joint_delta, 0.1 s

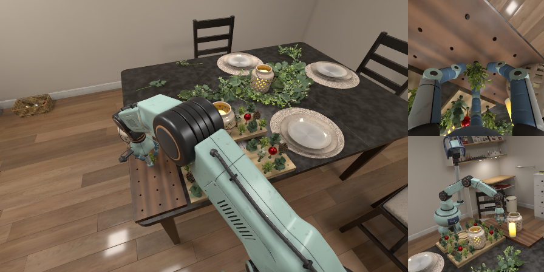R joints -26 52 65 -10 55 26, 562 265 73, 4 -7 -100, 99 10 3, 45, tips 0 -30 147, 27 16 147, -26 16 147. Torso joints 250. Base. Head -18 48. Camera 49 185 736, 64 -21 -74, -31 -95 0

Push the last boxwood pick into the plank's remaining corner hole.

R500500501500499500483t500515495i482490493m518489493
